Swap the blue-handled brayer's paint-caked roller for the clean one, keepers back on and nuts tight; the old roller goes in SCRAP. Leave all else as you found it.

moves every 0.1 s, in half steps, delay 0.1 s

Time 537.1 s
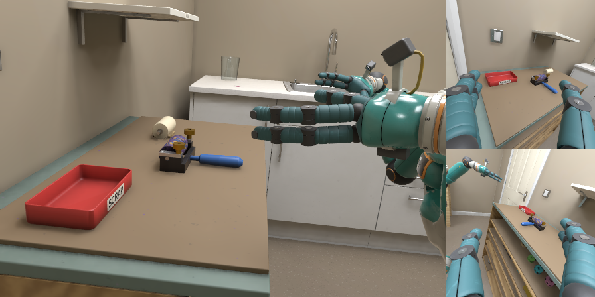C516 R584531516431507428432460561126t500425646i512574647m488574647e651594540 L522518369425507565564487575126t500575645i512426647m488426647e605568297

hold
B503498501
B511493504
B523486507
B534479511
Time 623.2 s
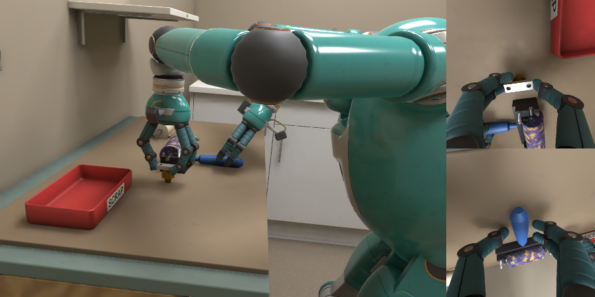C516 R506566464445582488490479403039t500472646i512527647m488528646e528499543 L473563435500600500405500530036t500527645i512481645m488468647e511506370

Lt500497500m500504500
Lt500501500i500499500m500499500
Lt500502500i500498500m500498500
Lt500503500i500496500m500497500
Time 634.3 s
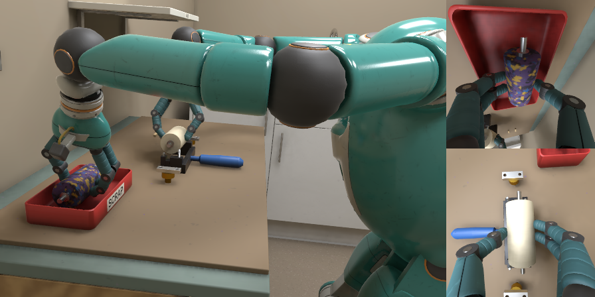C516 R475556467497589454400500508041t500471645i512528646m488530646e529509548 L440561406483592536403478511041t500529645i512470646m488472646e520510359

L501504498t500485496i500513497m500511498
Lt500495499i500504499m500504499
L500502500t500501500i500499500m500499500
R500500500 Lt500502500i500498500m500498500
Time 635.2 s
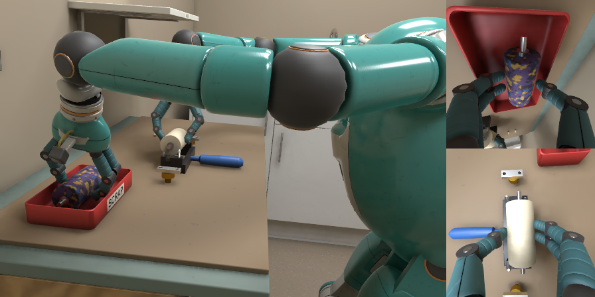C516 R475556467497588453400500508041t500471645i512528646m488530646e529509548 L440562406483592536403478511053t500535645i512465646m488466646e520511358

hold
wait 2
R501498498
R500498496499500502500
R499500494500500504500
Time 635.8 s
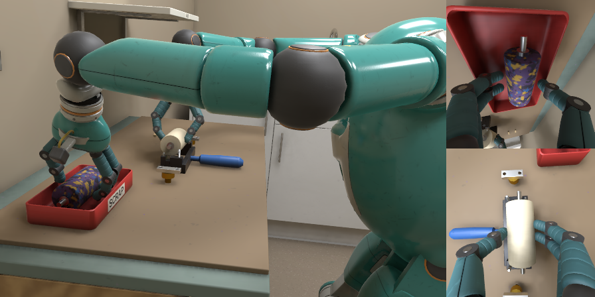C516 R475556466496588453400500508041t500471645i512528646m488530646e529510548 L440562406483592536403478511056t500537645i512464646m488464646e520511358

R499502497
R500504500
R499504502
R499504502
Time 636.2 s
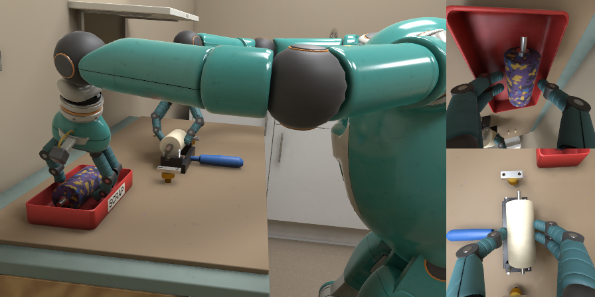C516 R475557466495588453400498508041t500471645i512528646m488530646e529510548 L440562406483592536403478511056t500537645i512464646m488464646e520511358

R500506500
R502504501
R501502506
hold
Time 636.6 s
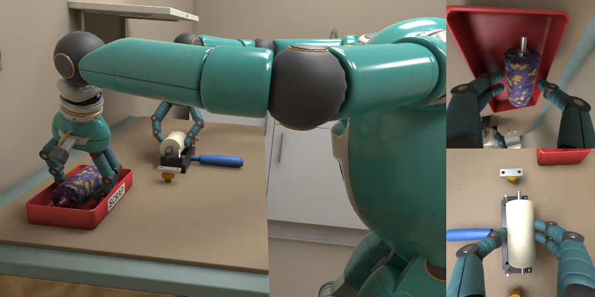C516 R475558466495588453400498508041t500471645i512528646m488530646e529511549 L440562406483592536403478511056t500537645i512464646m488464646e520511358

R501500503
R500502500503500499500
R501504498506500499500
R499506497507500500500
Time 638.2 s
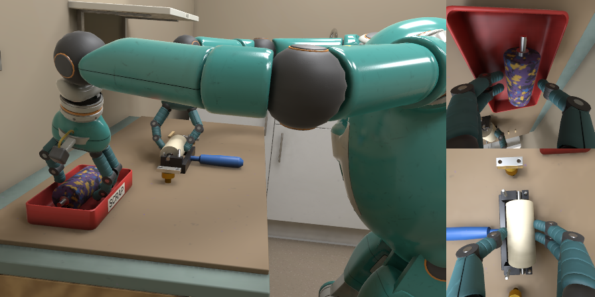C516 R475561466495591460400498508044t500469645i512529647m488531647e528510545 L440562406483592536403478511056t500537645i512464646m488464646e520511358

Rt500497500i500503500m500503500
Rt500497500i500504500m500504500
Rt500494500i500507500m500506500
Rm500504500
Rt500496500
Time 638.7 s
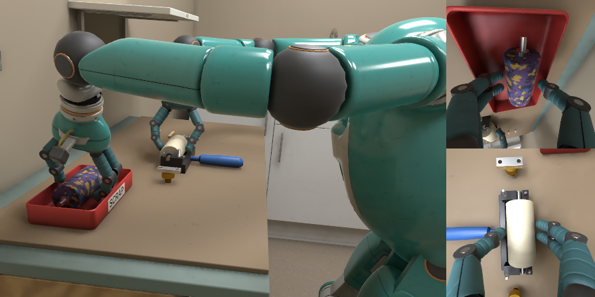C516 R475561466496591460400499508054t500464645i512535647m488536647e528510545 L440562406483592536403478511056t500537645i512464646m488464646e520511358

hold
hold
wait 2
R500484500 L500486500
R500466500 L500474500i500499500m500499500
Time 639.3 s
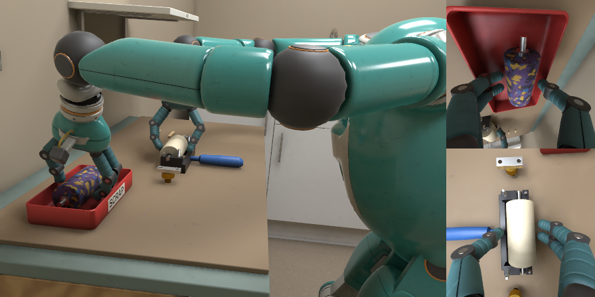C516 R475560466496592460400499508057t500463645i512537647m488537647e528509545 L440561406483592536403478511056t500537645i512464646m488464646e520510358

R503450499501498503500 L501466503
R506448499501494506500t500504500i500496500m500496500 L504468505
R513458498503488511500t500503500i500497500m500497500 L507466507498500499500
R522474499506480518500t500510499i500492499m500493499 L512470512
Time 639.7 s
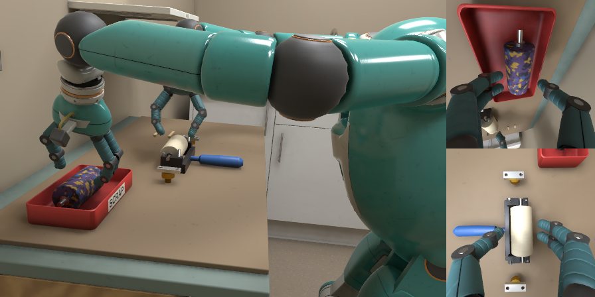C516 R476550466493592461400494503053t500465645i512535647m488534647e528504547 L441554406483592535403478511057t500537645i512463646m488464646e520507358

R531488500510470525500t500503500i500497500m500498500e505476522 L519480519494502499500
R539494498513462532500t500509498i500492499m500492499 L527488524492504497500
R549496497519454538500t500497500i500501500m500501500 L537494532490506496500
R556498497523446543500 L544498539489506495500
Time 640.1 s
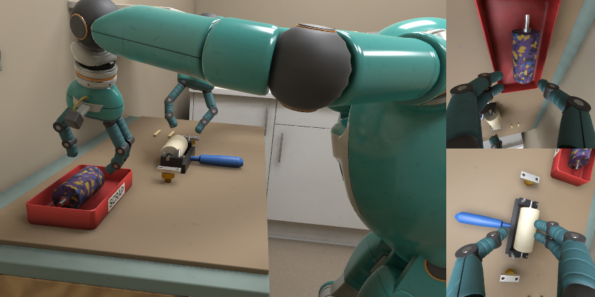C516 R484549466482593467407472475040t500472644i512529646m488529646e530500552 L447550411485594531403480515057t500537645i512463646m488464646e520505358

R560498495528440546500t500495501 L550500548484508495500
R563498494534438544500 L554502550484508495500
R563496497536440544500 L556502551485508493500
R561498496539442540500 L556504551485508493500
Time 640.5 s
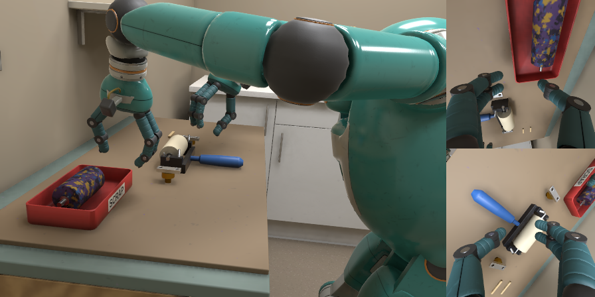C516 R497548465463590476442458430048t500467645i512532646m488532646e531493554 L458551421490597520404485522057t500537645i512463646m488464646e519503359

R557500495537448535500e499456476 L554506550484508492500
R550500496536454529500 L549508547484506492500e479494527
R542506497530462523500 L539514536485504493500
R532514498526472519500 L530518528488504493500
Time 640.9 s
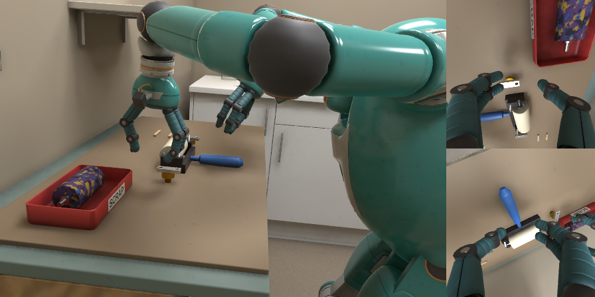C516 R508548465449585484480470407048t500467645i512532646m488532646e531485548 L469553431495599509404493527057t500537645i512463646m488464646e515503365

R522530499518480513500 L524522522488502493500
R514538500512488507500 L517520518490502494500
R507534500507494504500 L510516511493500496500
R503524499 L506512506495500497500
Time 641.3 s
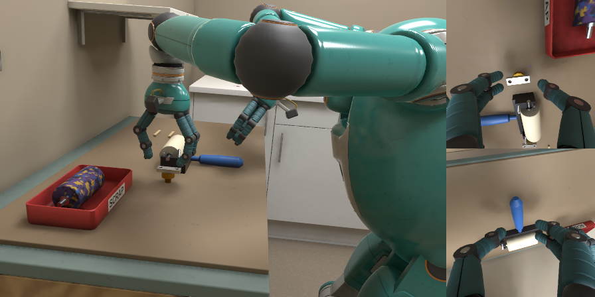C516 R511555465444582487492479403048t500467645i512532646m488532646e529487544 L473557434500600501404499529057t500537645i512463646m488464646e512505369

L503508502
R500504500
R500500500
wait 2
R496512500t500501500 L500506500
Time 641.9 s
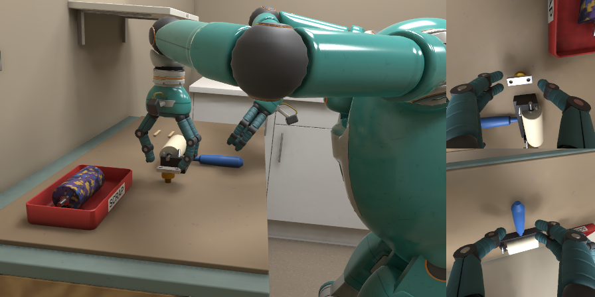C516 R511556465444582487492479403048t500467645i512532646m488532646e529488543 L474558435500600500404500529057t500537645i512463646m488464646e511505370

R489524498t500504500i500497500m500497500 L500512500500502500500
R486528496t500503500 L500516500
R486526496t500503500m500498500 L500516500
R488524497t500507498i500494499m500494499 L500514500
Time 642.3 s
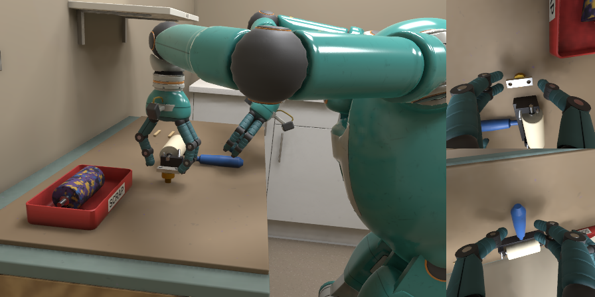C516 R509562464445582487492479403043t500470645i512529646m488530646e528492543 L474561435500600500405500530057t500537645i512463646m488464646e511506370

R488522497t500502500i500499500m500499500 L500512500
R489518498t500505499i500496499m500496499 L500510500
R491514499t500497501i500501501m500501501 L501510498
R494506499
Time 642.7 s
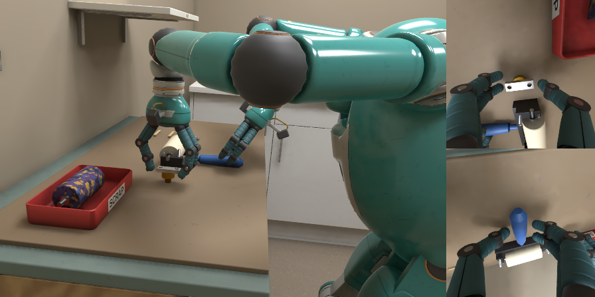C516 R506566464444582487492479403035t500474645i512526646m488527646e528495542 L474563435500600500405500530057t500537645i512463646m488464646e512508370

R498502499t500497501
Ri500501500 L500500500
Rt500504500i500495500m500496500 L500500500500502500500t500496500i500504500m500504500
Rt500512500i500488500m500488500 Lt500488500i500512500m500512500
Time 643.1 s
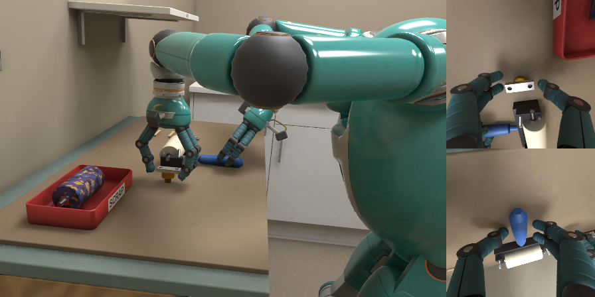C516 R506566463444582487492479403038t500472645i512527647m488528647e528495542 L474564434500600500405500530056t500537645i512464646m488464646e512508370

Rt500509500i500492500m500491500
Rt500504499i500497499m500496499 Lt500499500i500501500m500501500
Rt500506497i500495498m500496498 Lt500497499i500500499m500502499
Rt500510496i500491497m500493497 Lt500493498i500503499m500507499
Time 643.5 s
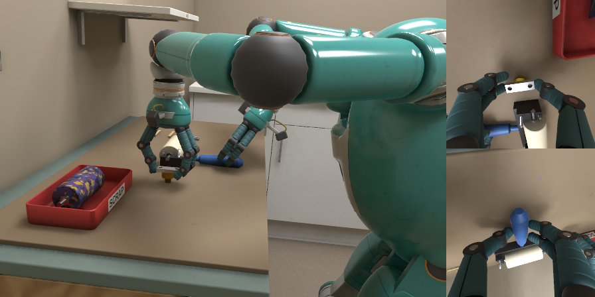C516 R506566463444582487492479403022t500480645i512520646m488519646e528495542 L474564434500600500405500531044t500531645i512471646m488469647e512508370

Lt500489497i500506498m500509498
Rt500509497i500490497m500495499 Lt500491498i500505499
Rt500509497 Lt500489497i500506499m500513497
Ri500490497 Lt500490498
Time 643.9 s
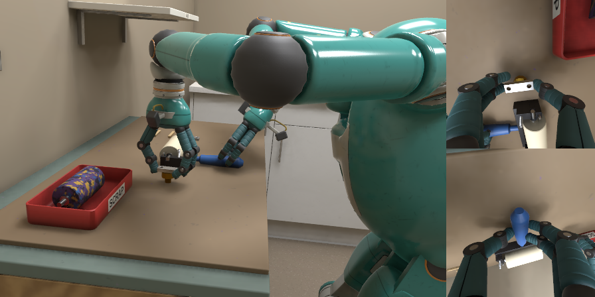C516 R506566463444582487492479403018t500482644i512519646m488515645e528495542 L474564434500600500405500531038t500528645i512477645m488468647e512508370

Rm500496499 Lm500514497
L500498500t500490498i500502500m500515497
L500488500
L499474502
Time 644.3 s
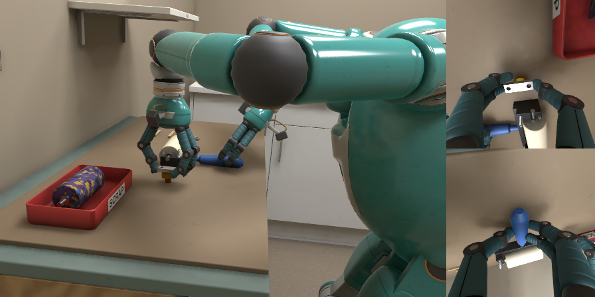C516 R506566463444582487492479403018t500482644i512519646m488515645e528495542 L474563434500600500405500531036t500527645i512480645m488468647e512507370

L499460506
L499456513500498500500
L500466531
L501482548500498500500
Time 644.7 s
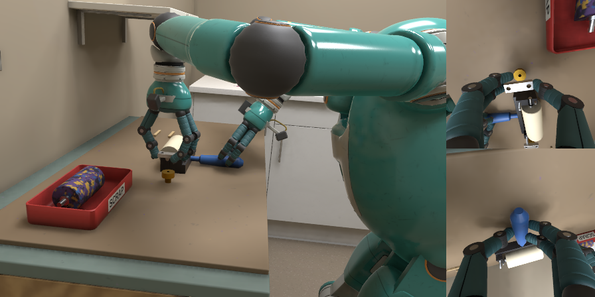C516 R506566463444582487492479403018t500482644i512519646m488515645e528495542 L474555438500600500405500530036t500527645i512481645m488468647e510504373

L501494555500496500500
L500500549
L501506533
L499510516
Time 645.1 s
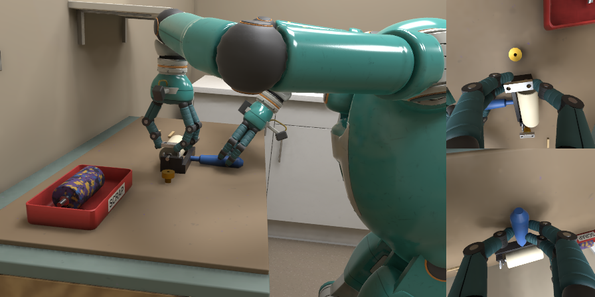C516 R506566463444582487492479403018t500482644i512519646m488515645e528495542 L474554448500600500404500528036t500527645i512481645m488468647e506505381

L499508506500498500500
hold
hold
hold
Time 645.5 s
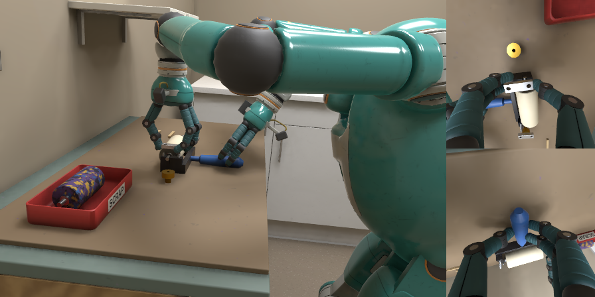C516 R506566463444582487492479403018t500482644i512519646m488515645e528495542 L474555448500600500404500527036t500527645i512481645m488468647e506505381

hold
L498500503500502500500
L495500509500504500500
L494500510500504500500
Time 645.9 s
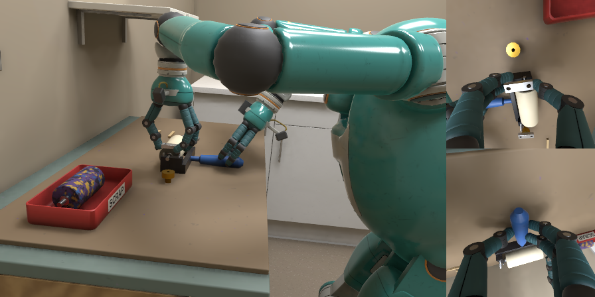C516 R506566463444582487492479403018t500482644i512519646m488515645e528495542 L473555449500600500404500528036t500527645i512481645m488468647e506505382

L496500507500504500500
L498500503
hold
hold
Ri500490497m500495498
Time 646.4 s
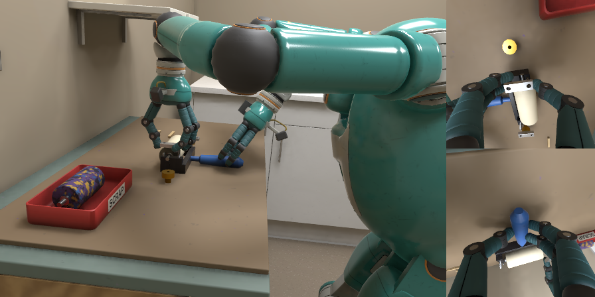C516 R506566463444582487492479403018t500481644i512519646m488515645e528495542 L473555450500600500405500530036t500527645i512481645m488468647e505506384

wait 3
L500504500
L500506500
L502506501
hold
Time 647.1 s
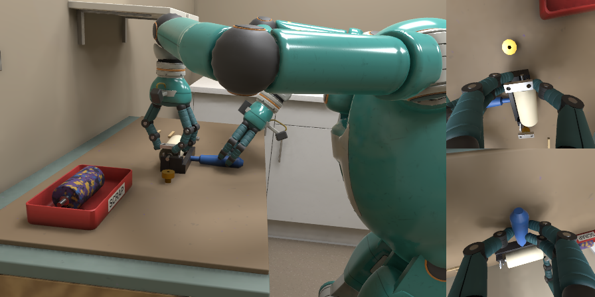C516 R506566463444582487492479403018t500481644i512519646m488515645e528495542 L473556450500600500405500530036t500527645i512481645m488468647e505506383

L500504500
hold
L500504500
L500504500
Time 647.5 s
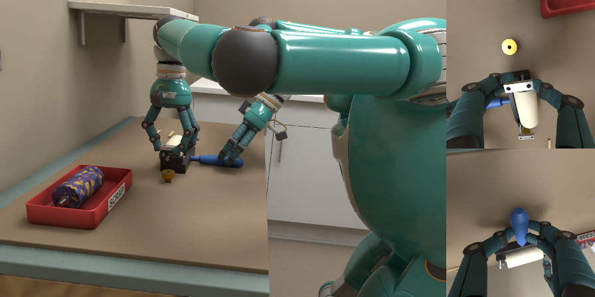C516 R506566463444582487492479403018t500481644i512519646m488515645e528495542 L473557450500600500405500530036t500527645i512481645m488468647e505506383

hold
L500504500
L500506500
L500508500
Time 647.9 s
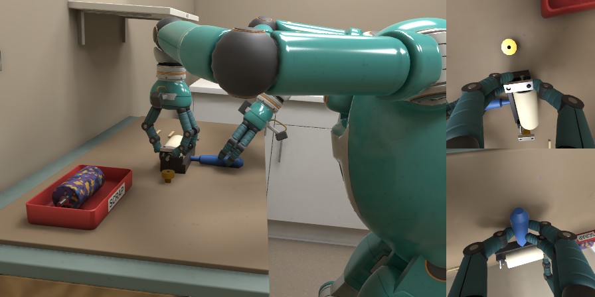C516 R506566463444582487492479403018t500481644i512519646m488515645e528495542 L473558450500600500405500530036t500527645i512481645m488468647e505507383

L500508500
L500508500
L500508500
L500508500
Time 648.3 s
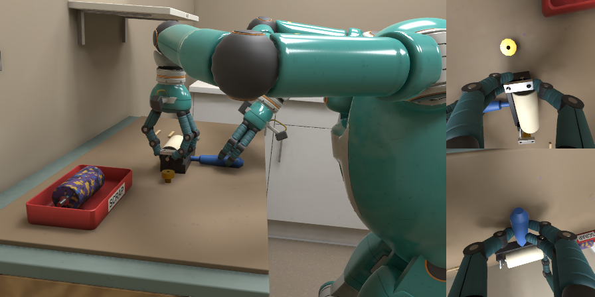C516 R506566463444582487492479403018t500481644i512519646m488515645e528495542 L473560450500600500405500530036t500527645i512481645m488468647e505508383

L500506500
L500500500t500495499m500508499
Lt500501500m500501500
Lt500502500i500498500m500499500
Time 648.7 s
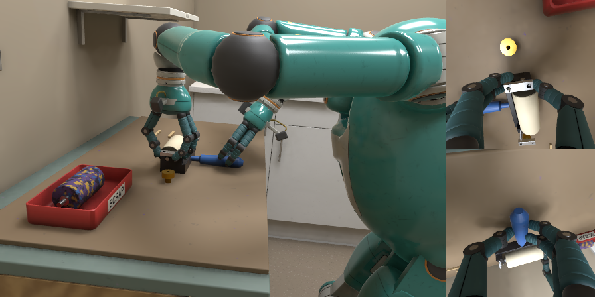C516 R506566463444582487492479403018t500481644i512519646m488515645e528495542 L473560450500600500405500530037t500528645i512481645m488468647e505508383

Rt500508498m500494498 Lt500503500i500497500m500497500
Lt500503500i500495500m500496500
Lt500506500i500489501m500494500
Lt500506500i500488501m500496500
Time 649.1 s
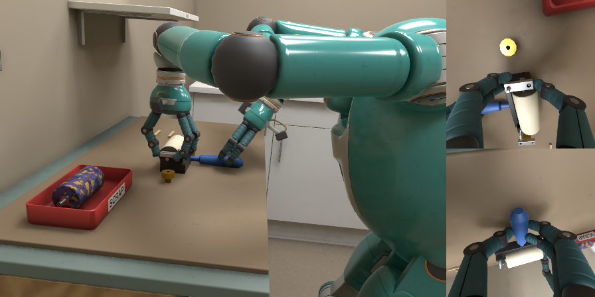C516 R506566463444582487492479403018t500481645i512519646m488514645e528495542 L473560450500600500405500530046t500532645i512475645m488464647e505508383

Li500490501m500500499
Li500494501m500502500
hold
hold
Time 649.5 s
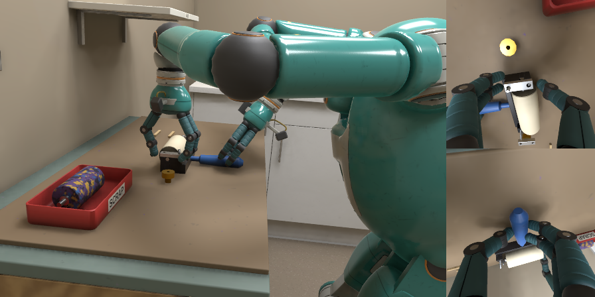C516 R506566463444582487492479403018t500481645i512518646m488514645e528495542 L473560450500600500405500530055t500536645i512465646m488463647e505508383

Lm500501500
hold
hold
hold
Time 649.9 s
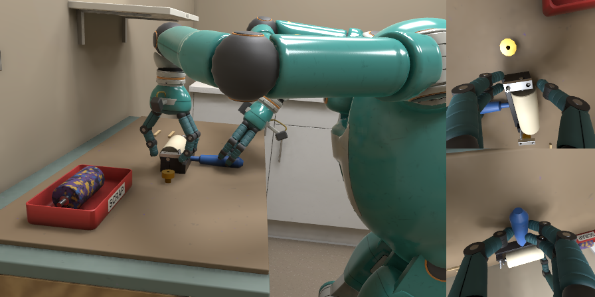C516 R506566463444582487492479403018t500481645i512518646m488514645e528495542 L473560450500600500405500530055t500536645i512465646m488464647e505508383

hold
hold
L499500502
hold
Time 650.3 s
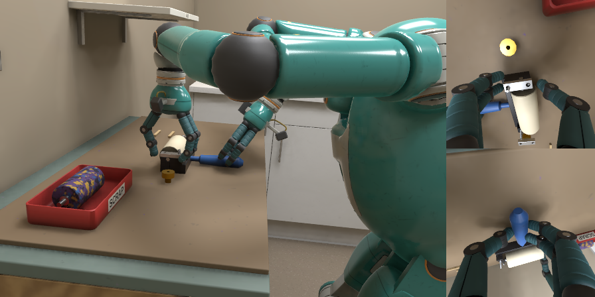C516 R506566463444582487492479403018t500481645i512518646m488514645e528495542 L473560450500600500405500530055t500536645i512465646m488464647e505508383

hold
L500484500
L500468500500498500500t500496500i500504500m500504500
L499466497500492500500t500495500i500505500m500505500
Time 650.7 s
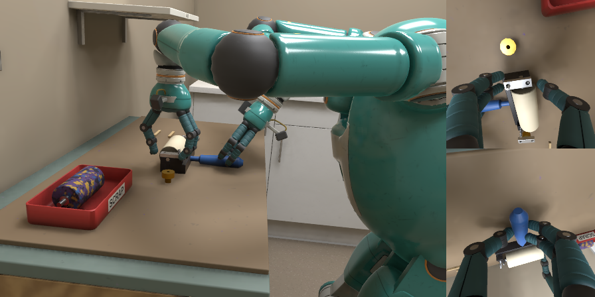C516 R506566463444582487492479403018t500481645i512518646m488514645e528495542 L473557451500600500404500530053t500536645i512466646m488465647e505506384

L500474493500486500500m500505500
L501488487500476500500t500495500i500505500m500505500
L503500483500466500500t500495500i500505500m500505500
L504510479500454500500t500499500i500501500m500501500
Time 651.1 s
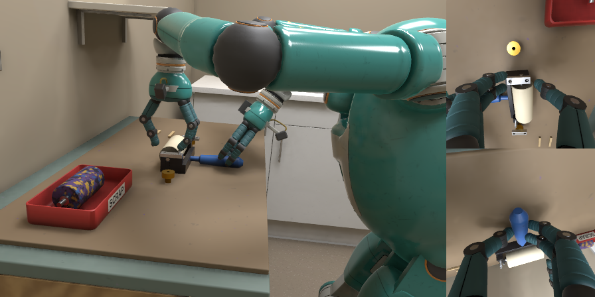C516 R506566463444582487492479403018t500481645i512518646m488514645e528495542 L473554448500600500401500513041t500529645i512472646m488471647e506505381

L502514473500444500500t500496499i500503499m500504499
L503518469498434499500t500498500i500501500m500502500
L504520467498430499500t500496500i500503500m500503500
L503518469500432500500t500492498i500506499m500506499
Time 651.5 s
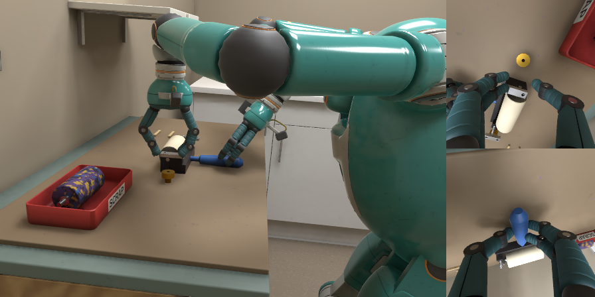C516 R506566463444582487492479403018t500481645i512518646m488514645e528495542 L474557442501600500406501466036t500526645i512474646m488474646e508506376

L502516473499440502500t500501500i500500501m500501500
L502514478499450502500t500503501
L502510482500462500500
L501506487500474500500i500499500
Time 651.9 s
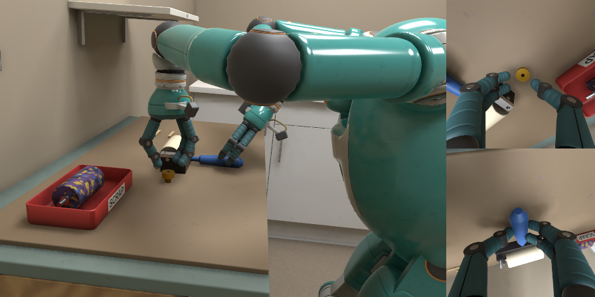C516 R506566463444582487492479403018t500481645i512518646m488514645e528495542 L474560437500600500425500433035t500526645i512474647m488475646e511507372

L501504491500484500500m500499500
L499502497500492500500
hold
L500500500
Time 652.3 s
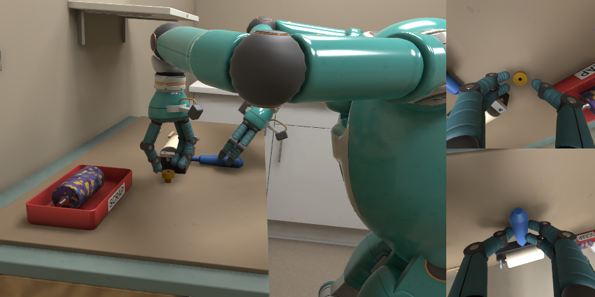C516 R506566463444582487492479403018t500481645i512518646m488514645e528495542 L474561436500600500431500428036t500527646i512474647m488474646e511507371

hold
hold
L500510500t500498500i500502500m500501500
L500520500t500494498i500504499m500504499
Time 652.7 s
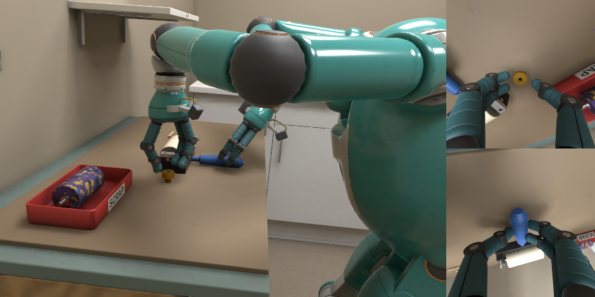C516 R506566463444582487492479403018t500481645i512518646m488514645e528495542 L474561436500600500431500428035t500527646i512474647m488474646e511508371

L500520500t500498500i500502500m500501500
L500514500t500495499i500504499m500504499
L500508500t500500501i500501500m500500501
Lt500495499i500504499m500504500
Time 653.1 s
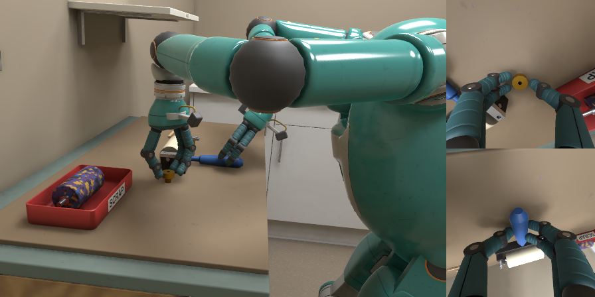C516 R506566463444582487492479403018t500481645i512518646m488514645e528495542 L474565436500600500431500428027t500522645i512478646m488477646e511509371

Lt500502501i500499501m500500501
Lt500496500i500504500m500504500
Lt500497501i500504501m500504501
Lt500496500m500505500
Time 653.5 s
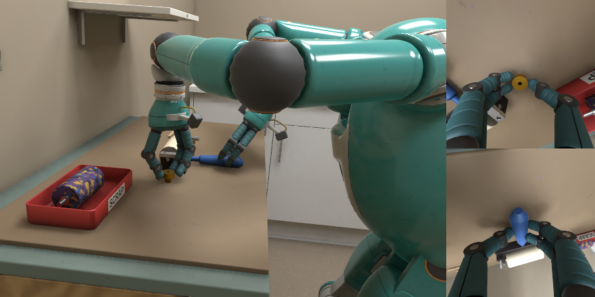C516 R506566463444582487492479403018t500481645i512518646m488514645e528495542 L474565436500600500431500428022t500519645i512481646m488480647e511509371

Lt500499500i500501500m500502500
Lt500496499i500502499m500503499
Lt500492497i500505498m500505498
Lt500489496i500507497m500508497
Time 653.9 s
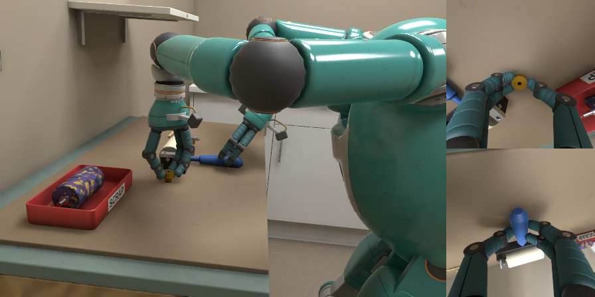C516 R506566463444582487492479403018t500481645i512518646m488514645e528495542 L474565436500600500431500428019t500518645i512482646m488482647e511509371

Lt500491496
Lt500490496i500508497m500509497
Li500508498
Lt500494498i500505499m500506498
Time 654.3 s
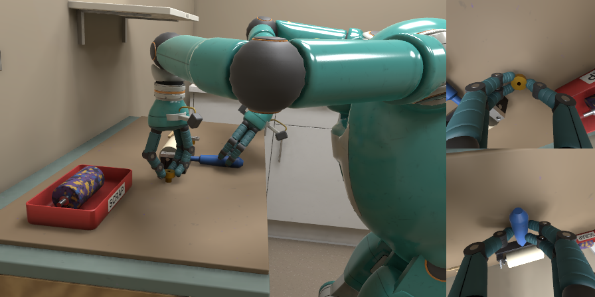C516 R506566463444582487492479403018t500481645i512518646m488514645e528495542 L474565436500600500431500428017t500516645i512483646m488483646e511509371

hold
hold
L500490500500496500500
L500476500500490500500
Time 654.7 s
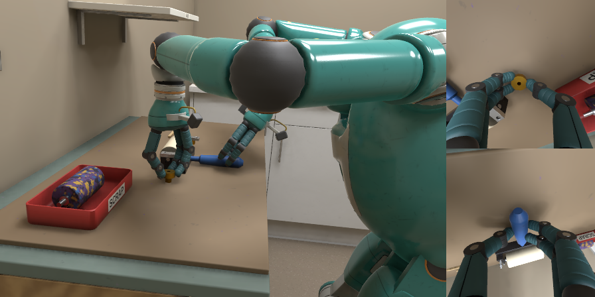C516 R506566463444582487492479403018t500481645i512518646m488514645e528495542 L474564435500600500431500427017t500517645i512483646m488482646e511509371

L499458502500484500500
L499448502500480500500
L500446504500476500500
L504454509498472499500
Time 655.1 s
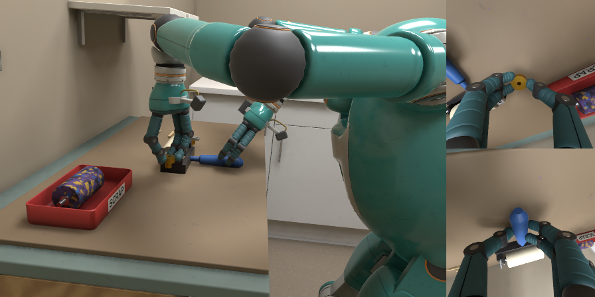C516 R506566463444582487492479403018t500481645i512518646m488514645e528495542 L474554436500600500443500418017t500517645i512483646m488482646e511504371

L505468522498466499500
L508482536500460500500
L511492547500456500500
L514498549500454500500
